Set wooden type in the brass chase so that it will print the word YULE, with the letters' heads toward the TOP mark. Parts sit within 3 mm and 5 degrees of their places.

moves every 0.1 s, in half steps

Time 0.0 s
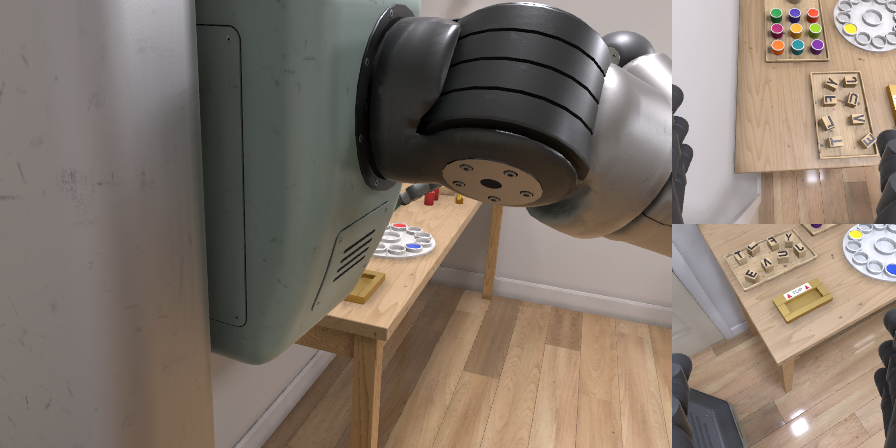C519 R544557468453564561578496563126t500425645i523574647m500574647r477574647e608546369 L428549525535570563587501451126t500576645i523426647m500426647r477426647e453450457

R499498498t500501500i500499500m500499500r500499500 L499498498
Rt500499498i500496500m500496500r500496500
Rt500511504i500481505m500481505r500481505
Rt500520506i500479505m500479505r500479505
Rt500521506i500479504m500479504r500479504
Ri500485501m500480502r500479502
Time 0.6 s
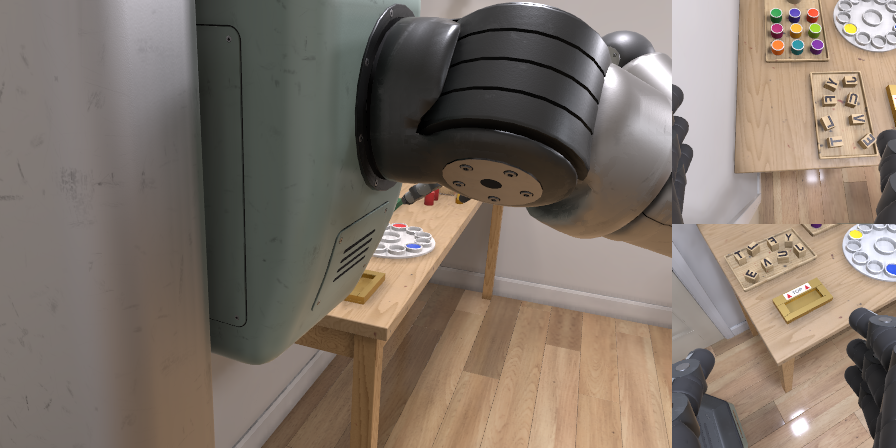C519 R544557468453564561578496563090t500442650i523550652m500550652r477550652e608546369 L428548525535570563587501451126t500576645i523426647m500426647r477426647e453450457

Rt500511501i500489499m500484500r500479500
Rt500509500i500492499m500488499r500479499
Rt500509499i500492498m500491498r500479497
Rt500511498i500492498m500492498r500480496
Rt500513498i500493498m500493498r500480495
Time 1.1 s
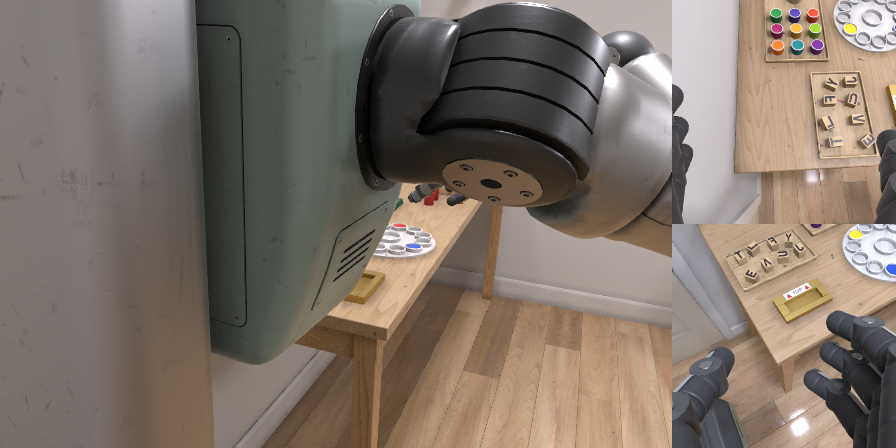C519 R544557468453564561578496563058t500456650i523536649m500532650r477518649e608546369 L428548525535570563587501451126t500576645i523426647m500426647r477426647e453450457

Rt500514496i500493497m500493497r500481493
Rt500513495i500494497m500494497r500482492
Rt500510496i500496498r500482491
Rm500498499r500483490
Rr500484489
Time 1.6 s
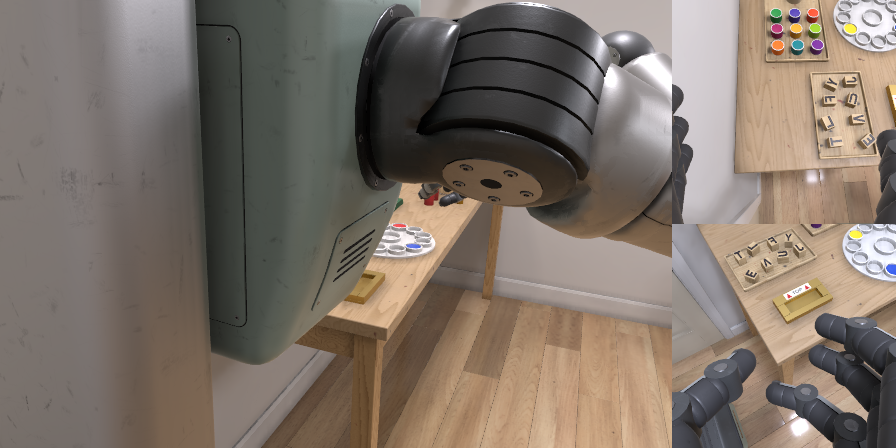C519 R544557468453564561578496563036t500471645i523529646m500525647r477493638e608546369 L428548525535570563587501451126t500576645i523426647m500426647r477426647e453450457

R497498497r500489491e494510506
Rr500493492
R499498496r500496493
Rr500497494
Rr500497494
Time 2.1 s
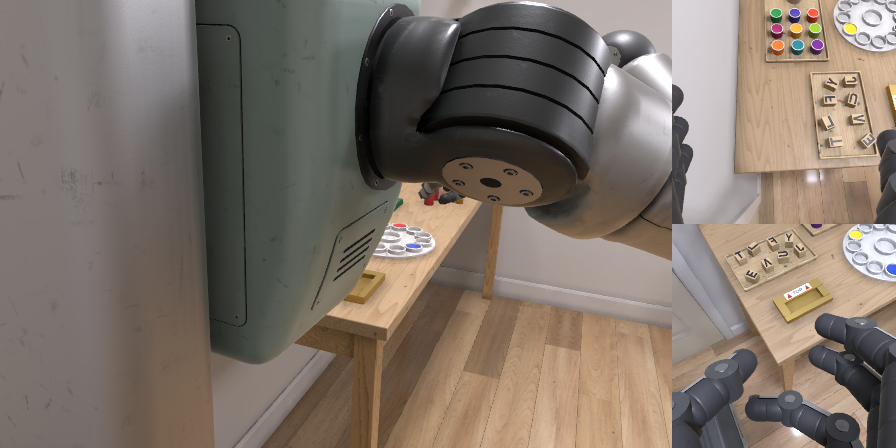C519 R544557468453564561578496563035t500472645i523529646m500525647r477481625e607547369 L428548525535570563587501451126t500576645i523426647m500426647r477426647e453450457

Rr500498494 B500499500
Rr500498494 B501490500
Rr500499494 B502476500
Rr500499494 B502461500
Rr500499494 B503450500
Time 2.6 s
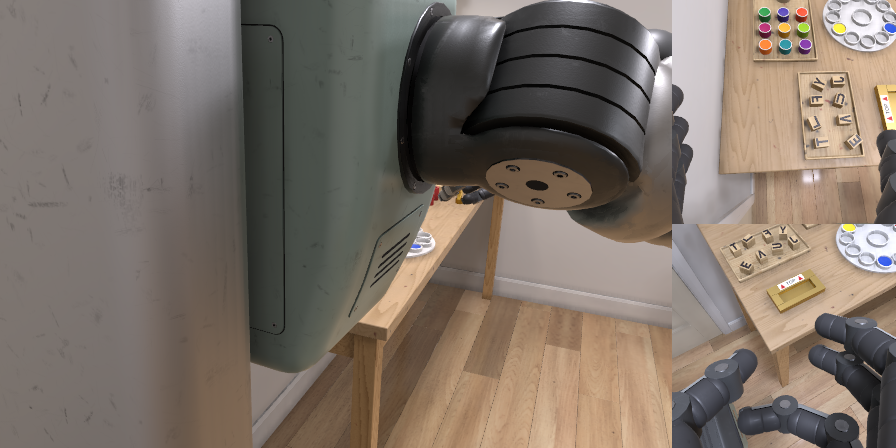C519 R554557464454564561578496563035t500472645i523529646m500525647r477478614e615547365 L438549521535570563587500451126t500576645i523426647m500426647r477426647e461450453

Rr500499494 B503444499
Rr500500494 B504445499
Rr500500494 B503452500
Rr500500494 B502464501
Rr500500494 B501479500
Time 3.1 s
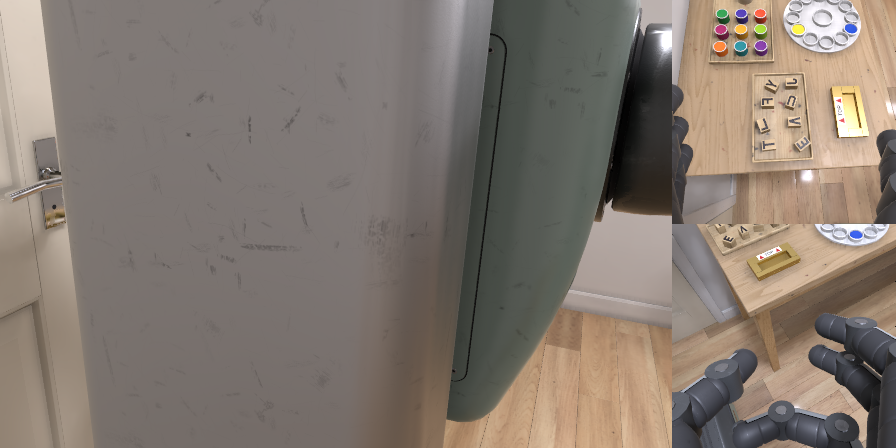C519 R579557453453563561578497563035t500472645i523529646m500525647r477477605e640547355 L464548510534570563587501451126t500576645i523426647m500426647r477426647e486450443

Rr500501494 B501493500
Rr500501494 B500498503
Rr500501495 B501496508
B501491514
Rr500500499 B502487519
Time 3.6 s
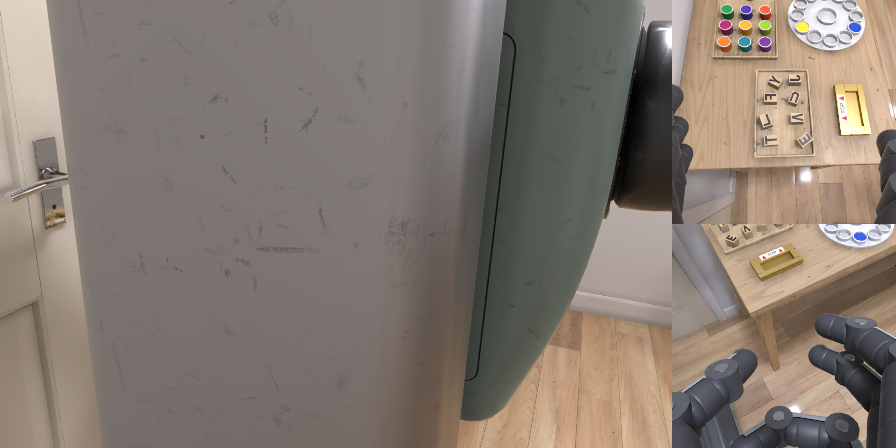C519 R577557455452564560576496565035t500472645i523529646m500525647r477478597e643547357 L460549508533570564589500454126t500576645i523426647m500426647r477426647e487450441

B503482524
B503479529
B504477534
R497498499 B504475538
B505472543
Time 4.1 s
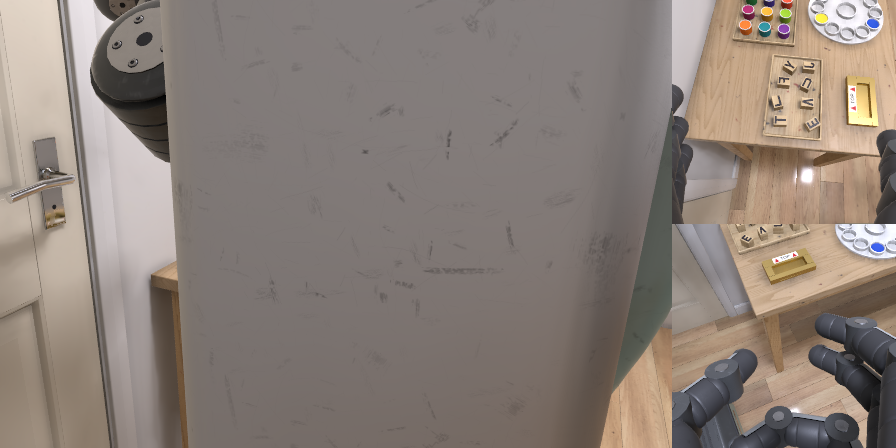C519 R575557459444564553567496574035t500472645i523529646m500525647r477478597e652547369 L453549498525570567594501465126t500576645i523426647m500426647r477426647e487450435

B505469546
B506466551
B507463555
B508461559
B508458562
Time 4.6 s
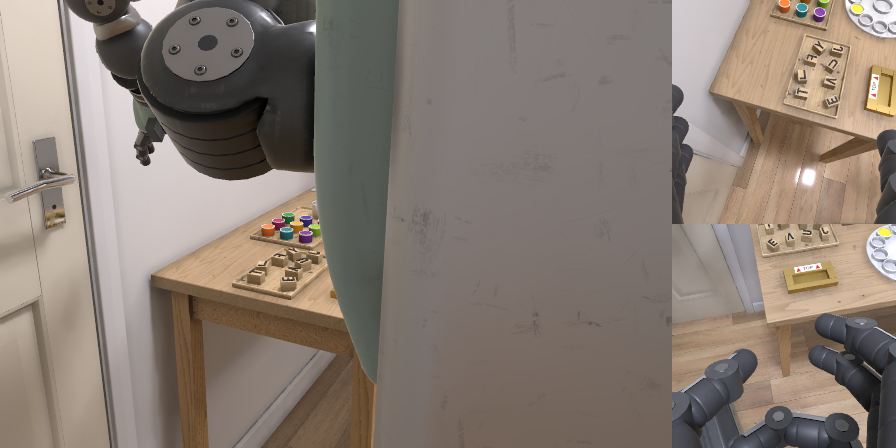C519 R570557467435564541551496586035t500472645i523529646m500525647r477478597e663547393 L442548480510570571599501485126t500576645i523426647m500426647r477426647e489450426

B509455567
B510453570
L501498497 B510452573
B510450576
B511448579
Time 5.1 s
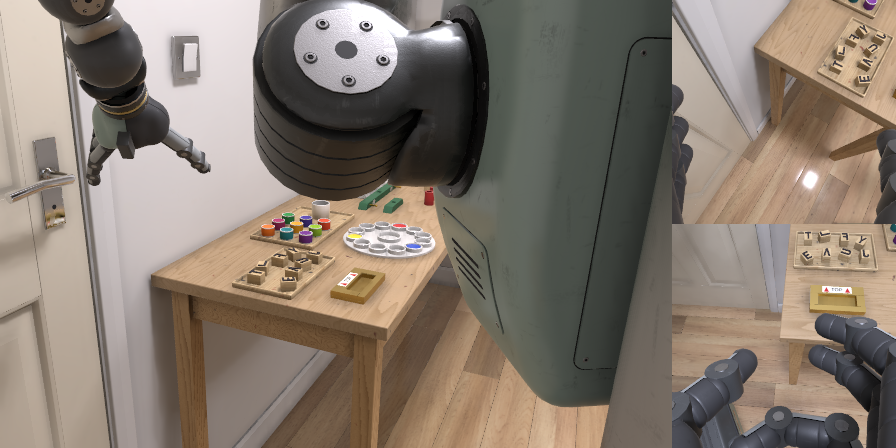C519 R562557474427564524528496596035t500472645i523529646m500525647r477478597e670547429 L435549455493570571600501509126t500576645i523426647m500426647r477426647e493450413

B511447579
B511446580
B512444584
B512444585
B512443586
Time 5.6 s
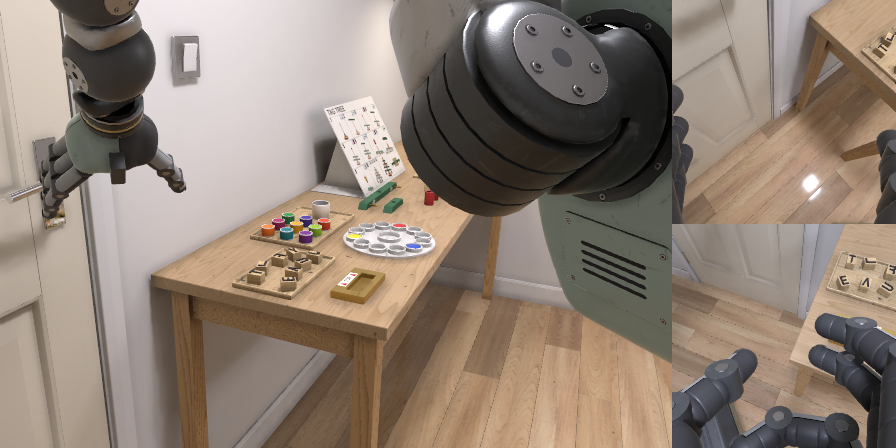C519 R549557480423564500497496600035t500472645i523529646m500525647r477478597e666547470 L434549423471570566592501539126t500576645i523426647m500426647r477426647e503450401

B512443585
B513442587
B513442587
B512443586
B512443587
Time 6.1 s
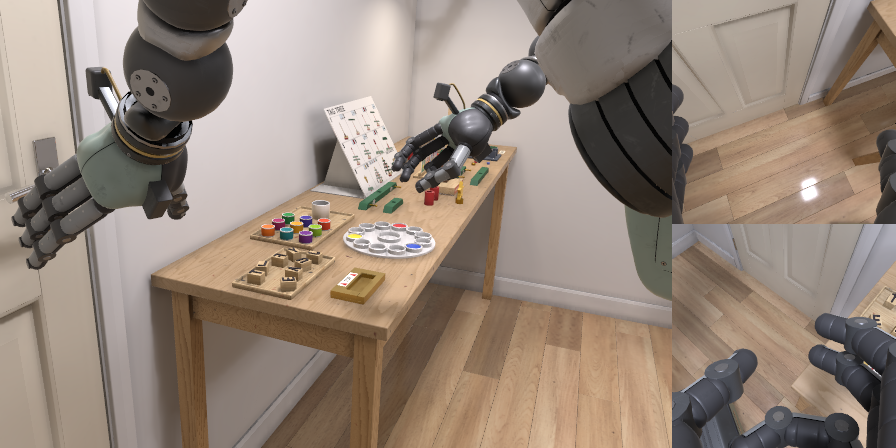C519 R534557482428564473462497593035t500472645i523529646m500525647r477478597e649547510 L446549389450570551572501569126t500576645i523426647m500426647r477426647e516450393

B512443585
B512443585
B512445583
B512445583
B512446581
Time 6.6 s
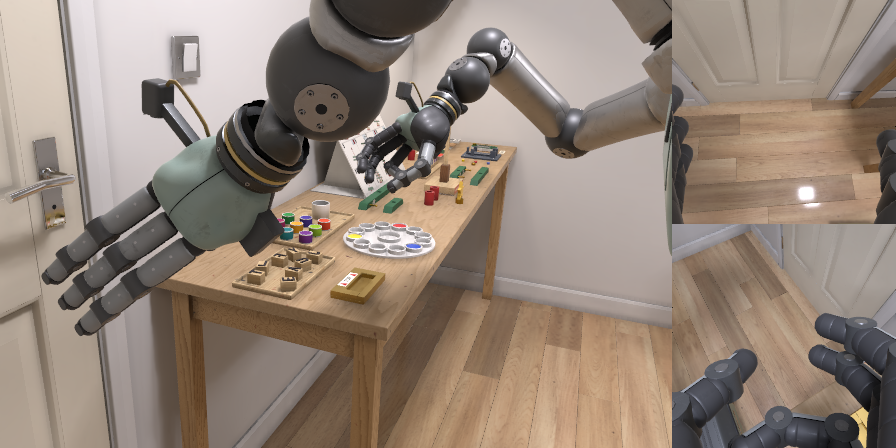C519 R520557479440564452436496576035t500472645i523529646m500525647r477478597e621547542 L466549363437570533547501588126t500576645i523426647m500426647r477426647e531450389

B511448578
B510450575
B509452572
B509453570
B509456566
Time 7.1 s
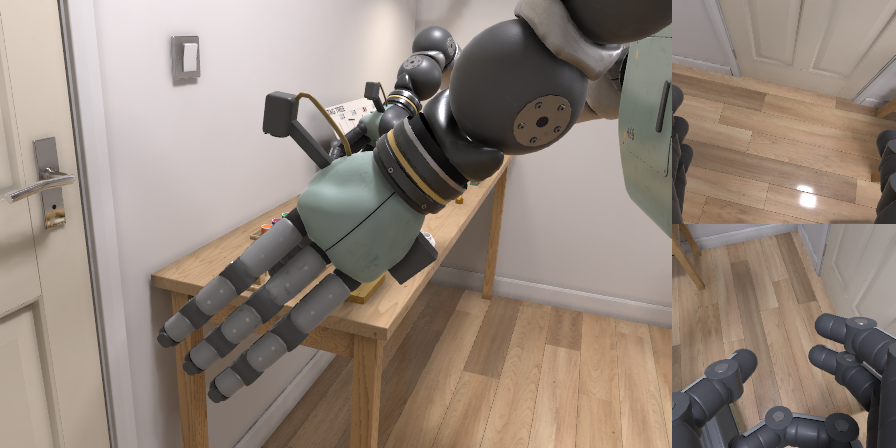C519 R509557473455564437417496556035t500472645i523529646m500525647r477478597e588547561 L489548346430570515521501598126t500576645i523426647m500426647r477426647e545450389

B508459562
B508461560
B507463555
B506465551
B506468547
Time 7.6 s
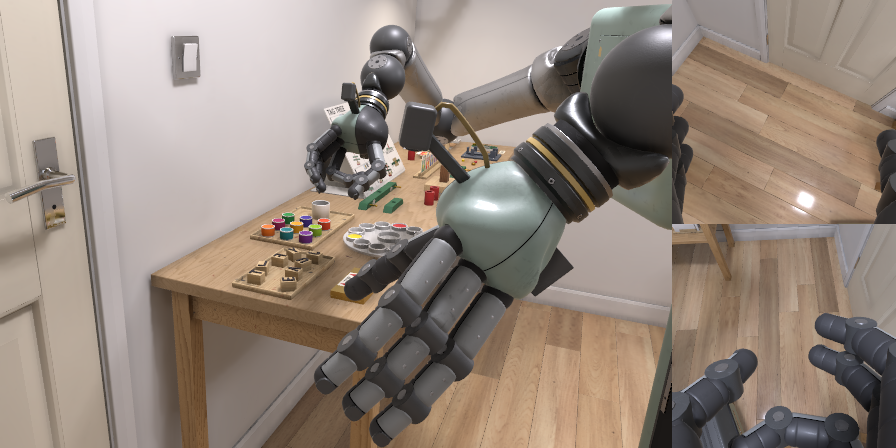C519 R502557467469564429407496537035t500472645i523529646m500525647r477478597e560547570 L509549338428570500500501600126t500576645i523426647m500426647r477426647e556450392

B505472542
B504475538
B504478534
B504481529
B502484524
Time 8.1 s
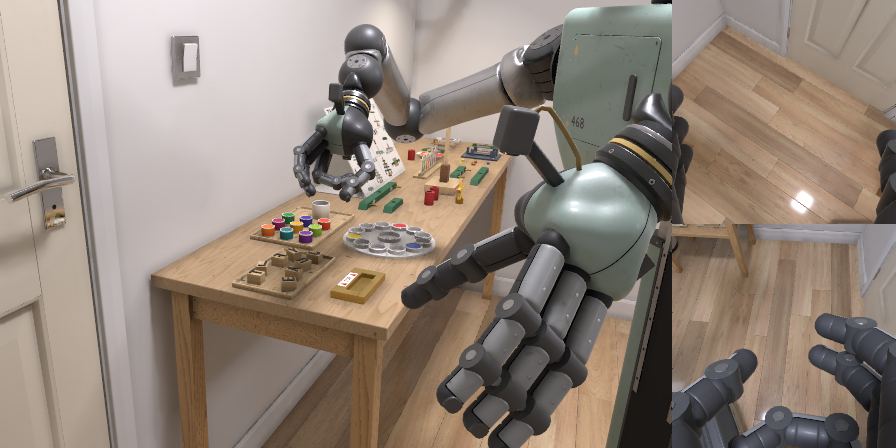C519 R499557462479564426403496525035t500472645i523529646m500525647r477478597e542547572 L522548335429570490487501599126t500576645i523426647m500426647r477426647e561450395

B501487519
B501490514
B501494509
hold
hold
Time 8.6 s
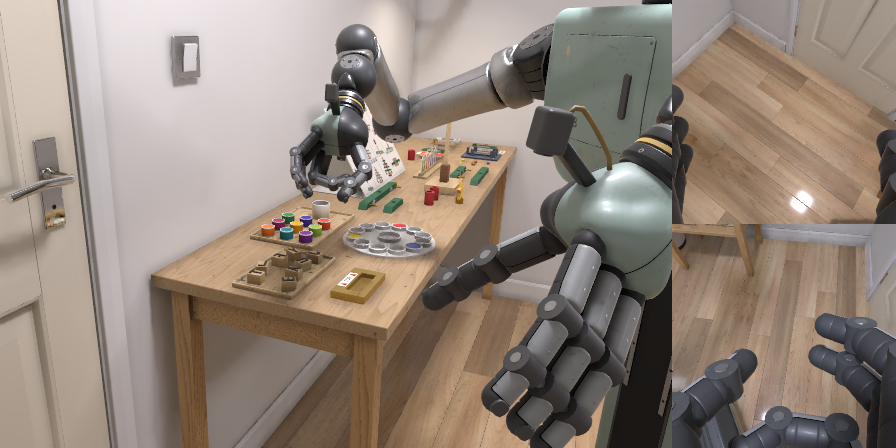C519 R498557461481564425402496521035t500472645i523529646m500525647r477478597e536547572 L526548335429570488484501599126t500576645i523426647m500426647r477426647e564450396

hold
hold
hold
hold
R503496501 L503496501
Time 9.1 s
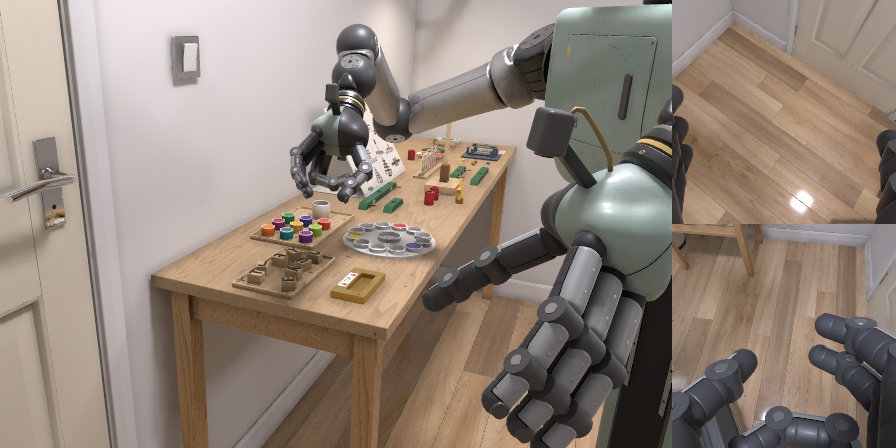C519 R498557460481564425402496521035t500472645i523529646m500525647r477478597e536547572 L526548335429570488484501599126t500576645i523426647m500426647r477426647e564450396

R502486499e499488498 L502486499e498490501
R502470499e499472498 L502472499e497474499
R502458499e499460498 L503458501e496462501
R503448501e497454497 L504448501e499456504
R503446501e494454496 L504446501e500456506
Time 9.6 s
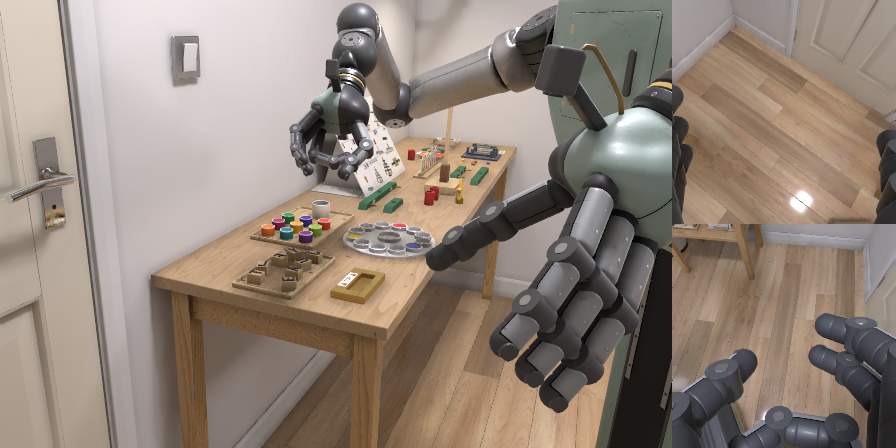C519 R498547460481564425402496521035t500472645i523529646m500525647r477478597e535539572 L526538335429570488484501599126t500576645i523426647m500426647r477426647e564442397

R503452501e497456497 L502452499e499460504
R502458499e499460498 L500458500e496462501
R502456499e499458498 L500458500e496460501
R502456499e499458498 L503456501e498460501
R503458501e499460498 L504458501e498462501
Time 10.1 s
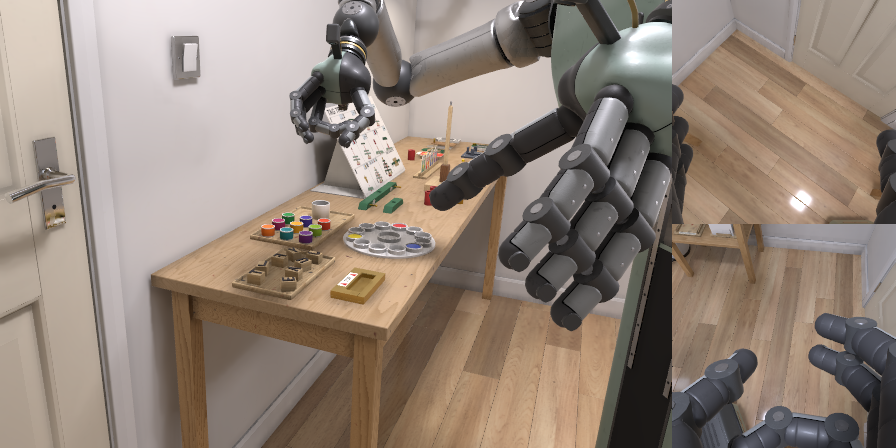C519 R498535460481564425402496521035t500472645i523529646m500525647r477478597e535528571 L526527335429570488484501599126t500576645i523426647m500426647r477426647e564430398

R503458501e499460498 L504458501e497462499
R504460501e499460498 L503460501e496462499
R502466499e504464501 L502468499e494466494
R502480499e504476501 L502482499e493478492
hold
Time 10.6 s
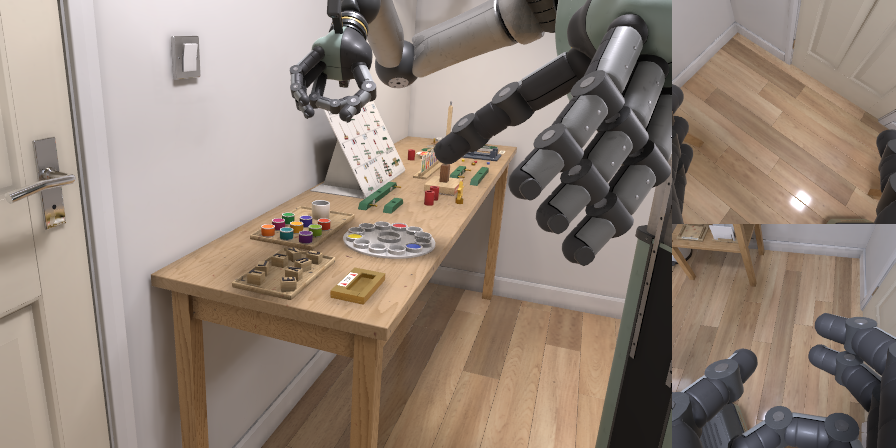C519 R498528460481564425402496521035t500472645i523529646m500525647r477478597e536518572 L526519335429570488484501599126t500576645i523426647m500426647r477426647e564420396

hold
R503498501
hold
hold
R501508515502502499500e508490516
R497520528502506499500e520486535
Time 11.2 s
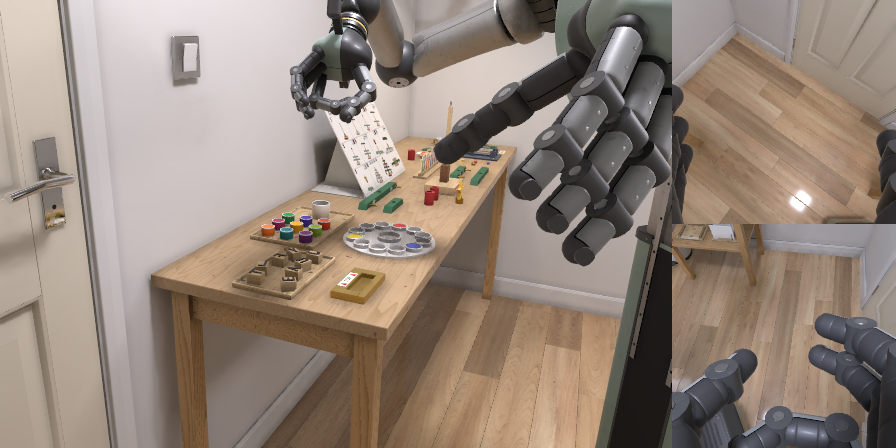C519 R498528461481564426402497522035t500472645i523529646m500525647r477478597e536517573 L526519335429570488484501599126t500576645i523426647m500426647r477426647e564420396

R495534548504510499500e535492548
R493546561504514499500e546498550
R490552573506516498500e555502551 L503496501
R490556577506518498500e557502546
R490558577505518496500e560498548
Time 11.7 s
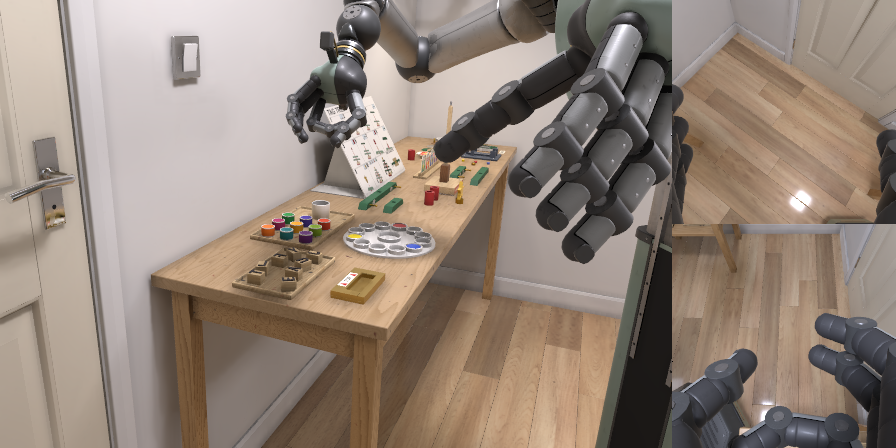C519 R495541478473568432406497534035t500472645i523529646m500525647r477478597e550516587 L526519335429570488484501599126t500576645i523426647m500426647r477426647e564420396

R489558575505516496500
R488560578505518496500
R488560578506518498500
R488560580508518497500
R490558577507518496500
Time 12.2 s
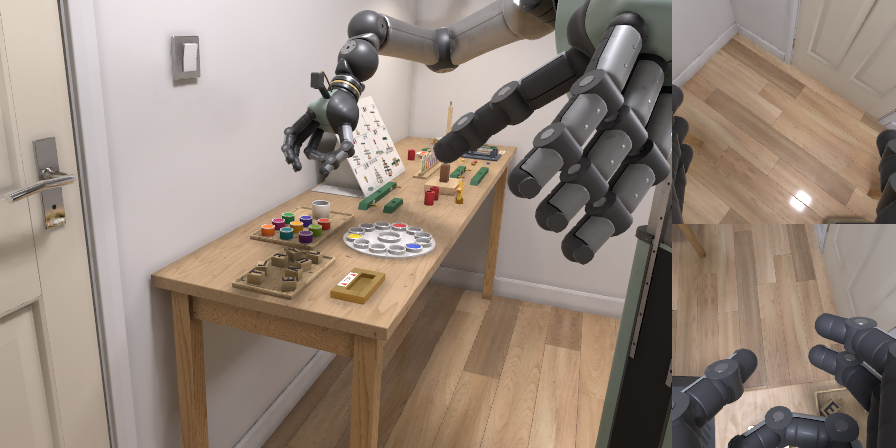C519 R491558499465572440413498549035t500472645i523529646m500525647r477478597e565510599 L526519335429570488484501599126t500576645i523426647m500426647r477426647e564420396

R490558577505518496500
R490560577505516496500
R490560577505516496500
R488560578504518494500
R488560578504518494500
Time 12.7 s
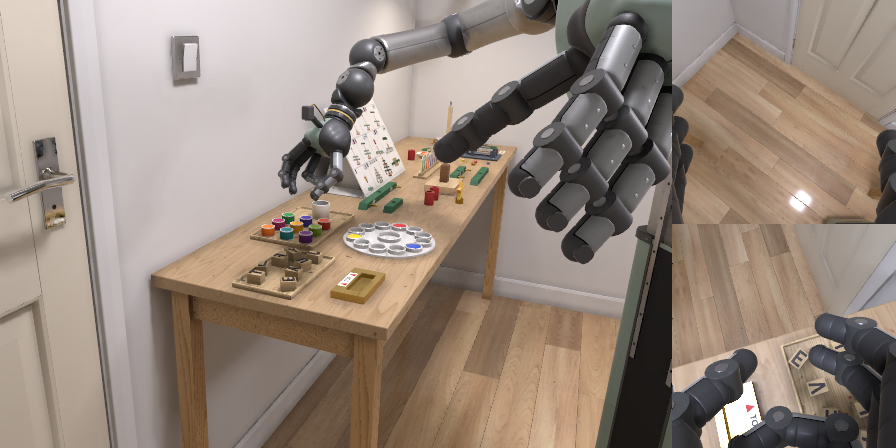C519 R487574521460576449421499562035t500472645i523529646m500525647r477478597e573502604 L526519335429570488484501599126t500576645i523426647m500426647r477426647e564420396

R489558575505518496500
R489558575505518496500
R490560577507518496500
R489560575506518494500
R490560573504516494500
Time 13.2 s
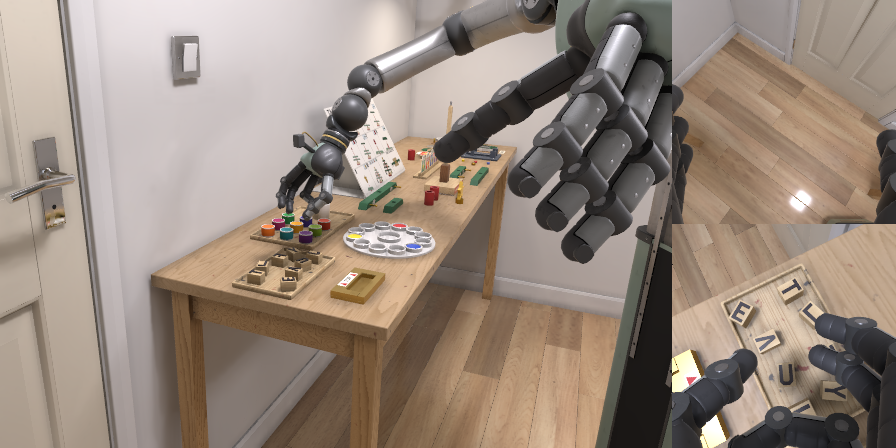C519 R483591542456581460432500574035t500472645i523529646m500525647r477478597e575502605 L526519335429570488484501599126t500576645i523426647m500426647r477426647e564420396

R490556566503516497500
R492550558503514497500
R494540540503510497500
R499528523
R501514510502502499500
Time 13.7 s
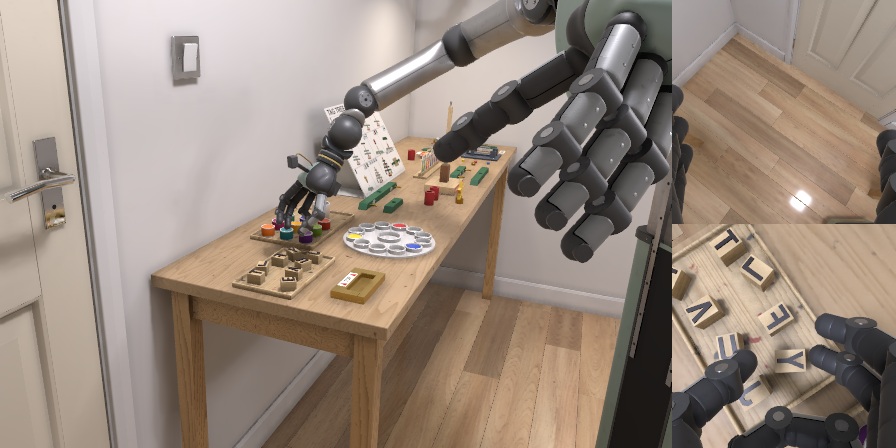C519 R481604556455583466440500580035t500472645i523529646m500525647r477478597e576508604 L526519335429570488484501599126t500576645i523426647m500426647r477426647e564420396

hold
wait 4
R501496497
hold
hold
hold
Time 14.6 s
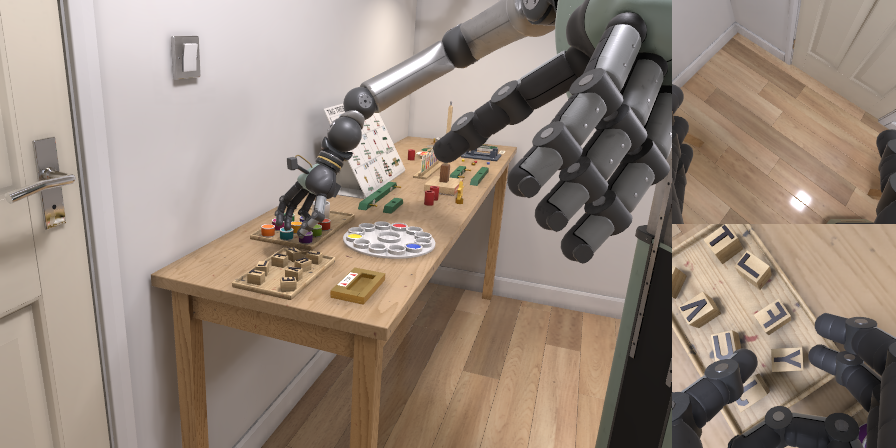C519 R481604556455583467440500580035t500472645i523529646m500525647r477478597e576509604 L526519335429570488484501599126t500576645i523426647m500426647r477426647e564420396

R502508499500502500500
R502518499
R502522499
R502520499e496514493
R502522499501502502500
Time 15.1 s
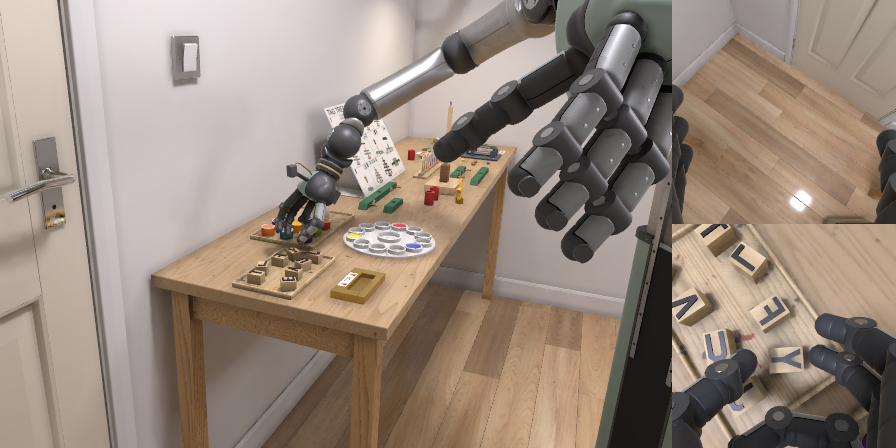C519 R481609556455583467441500581035t500472645i523529646m500525647r477478597e575512602 L526519335429570488484501599126t500576645i523426647m500426647r477426647e564420396

R502522499
R502520499
R502518499
R502516499
R502514499
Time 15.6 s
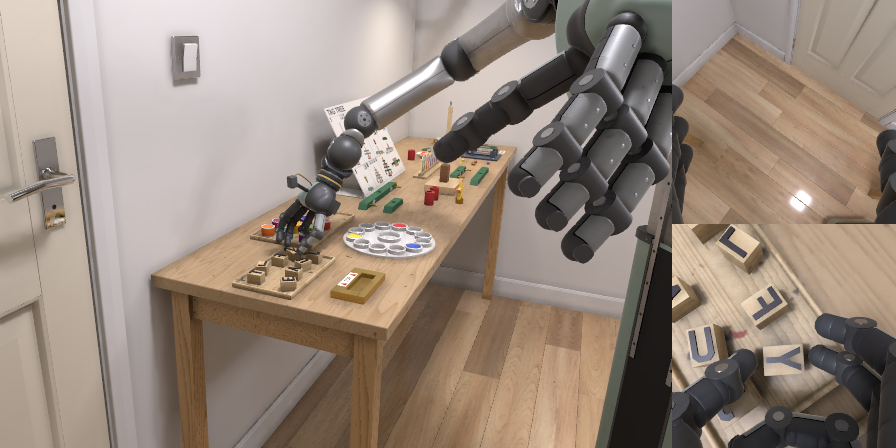C519 R481615556454583467442500581035t500472645i523529646m500525647r477478597e575516601 L526519335429570488484501599126t500576645i523426647m500426647r477426647e564420396

R502512499
R502510499
hold
hold
hold
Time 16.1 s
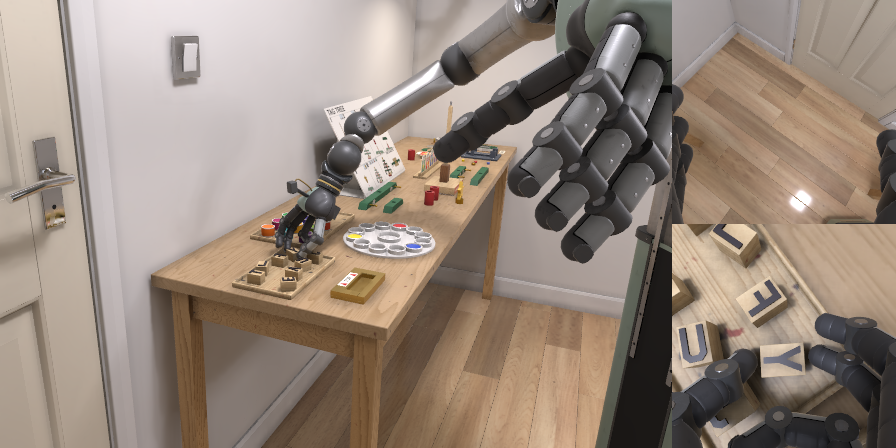C519 R481618556454583467442500581035t500472645i523529646m500525647r477478597e575518600 L526519335429570488484501599126t500576645i523426647m500426647r477426647e563420396

hold
Rt500503500m500493500
hold
Rt500503500
hold
Rt500503500m500496499
Rt500504500m500494498
Rt500505500m500493498
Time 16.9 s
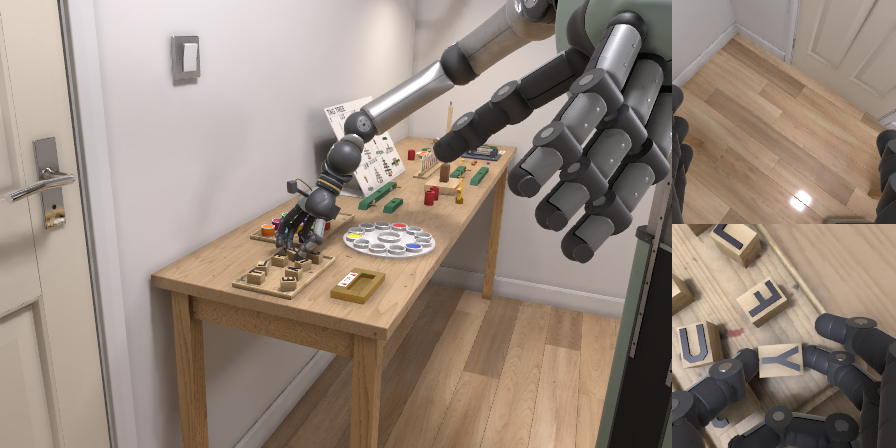C519 R481618556454583467442500581027t500475645i523529646m500519647r477478597e575518600 L526519335429570488484501599126t500576645i523426647m500426647r477426647e564420396

Rt500506499m500492498
Rm500491497
Rt500506498m500490497
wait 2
R502480499
R505460496
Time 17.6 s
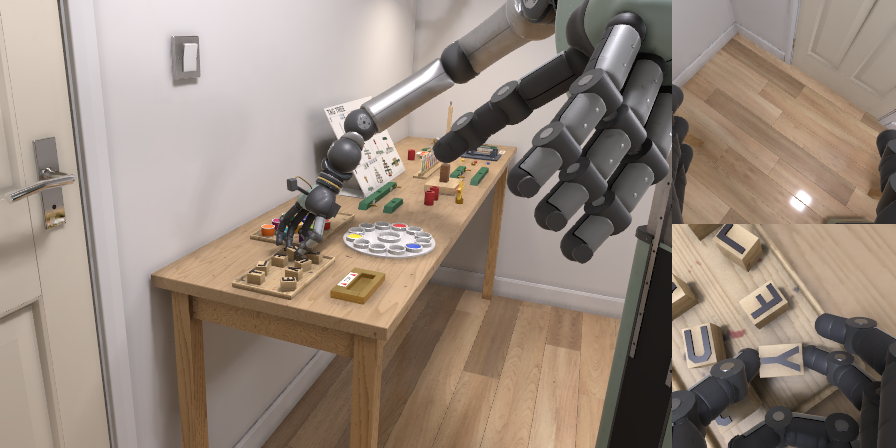C519 R480615556454583467442500581026t500476645i523529646m500519647r477478597e575517600 L526519335429570488484501599126t500576645i523426647m500426647r477426647e564420396

R518446490502496499500
R535442478504488499500
R555450463504478501500
R574468448507470502500
R582484441508468504500
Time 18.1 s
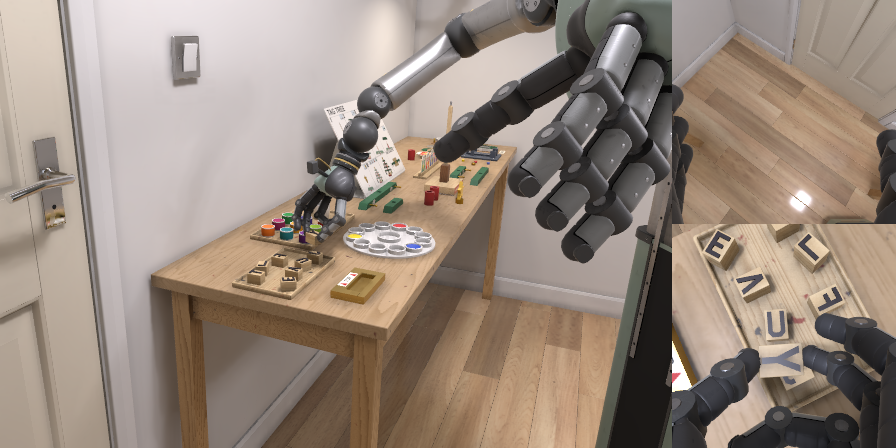C519 R494604547460584464429496570026t500476645i523529646m500519647r477478597e577503606 L526519335429570488484501599126t500576645i523426647m500426647r477426647e563420396

R584492441508466504500
R584498441507464502500
R581502444507466502500
R577508447506470504500
R567512455506474504500
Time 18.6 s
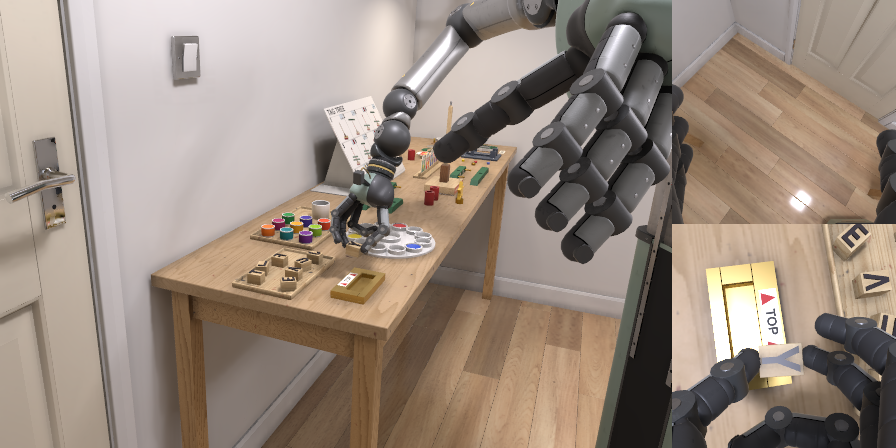C519 R513605533468585459412489547026t500476645i523529646m500519647r477478597e578498607 L526519335429570488484501599126t500576645i523426647m500426647r477426647e563420396

R546520468503482501500
R523524482500490500500
R511516494500496500500
R504504499
hold
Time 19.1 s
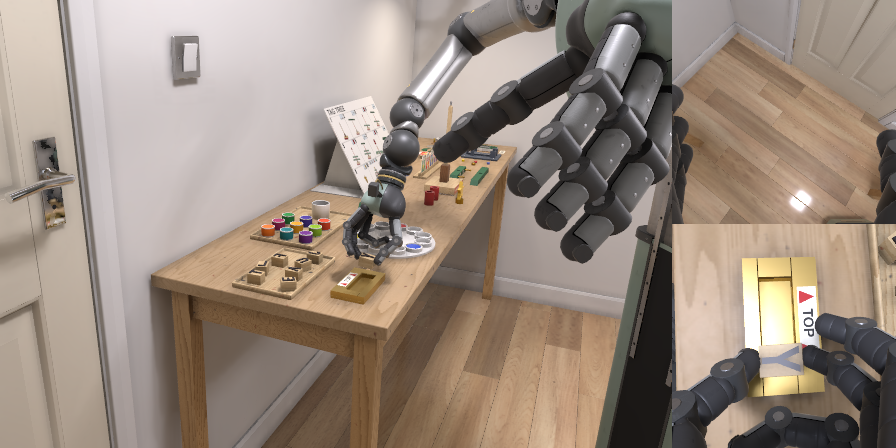C519 R519609529471586458409488539026t500476645i523529646m500519647r477478597e579502606 L526519335429570488484501599126t500576645i523426647m500426647r477426647e563420396

hold
R502508499501500502500
R502516499
R504518499
R502514499
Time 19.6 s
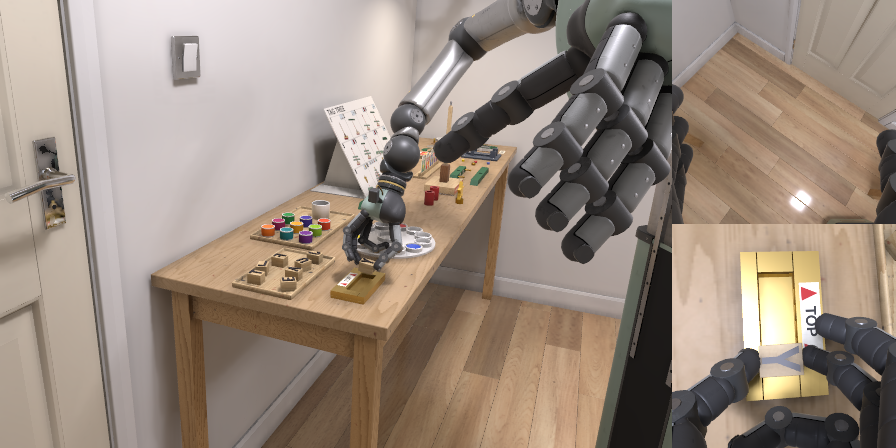C519 R520612528471586458409488539026t500476645i523529646m500519647r477478597e580505606 L526519335429570488484501599126t500576645i523426647m500426647r477426647e563420396

R502510499
R500508500
R500506500
R502504499
R504504499
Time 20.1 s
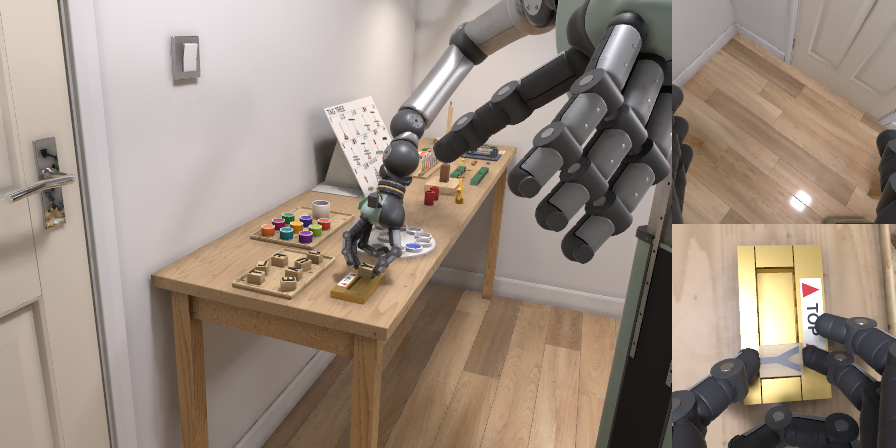C519 R519615529470586458409487539026t500476645i523529646m500519647r477478597e581507605 L526519335429570488484501599126t500576645i523426647m500426647r477426647e563420396

R504504499
R504502501
R507500502
R505500503496500495500
R501502502492500490500
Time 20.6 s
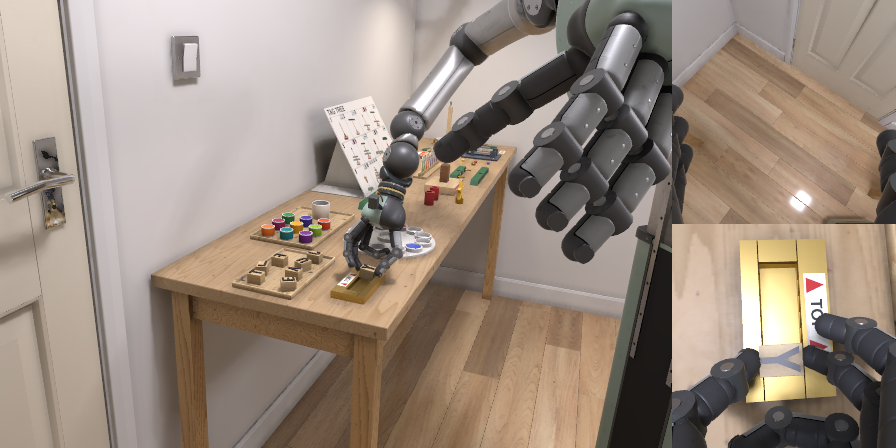C519 R520616529472586456408490539026t500476645i523529646m500519647r477478597e581508605 L526519335429570488484501599126t500576645i523426647m500426647r477426647e563420396

R499502503489502487500
R497502503488502489500
R499502504490500495500
R501502502492500501500
R503500501496500501500
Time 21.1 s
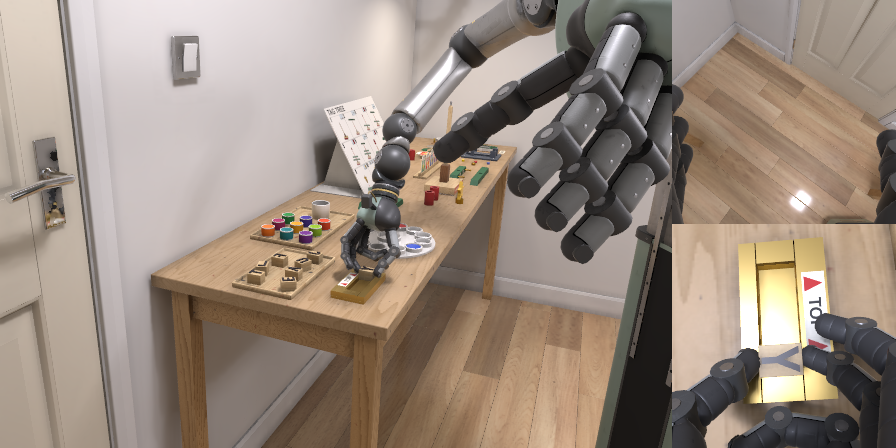C519 R519617530477583449408499540026t500475645i523529646m500519647r477478597e581509605 L526519335429570488484501599126t500576645i523426647m500426647r477426647e563420396

hold
hold
hold
hold
hold
hold
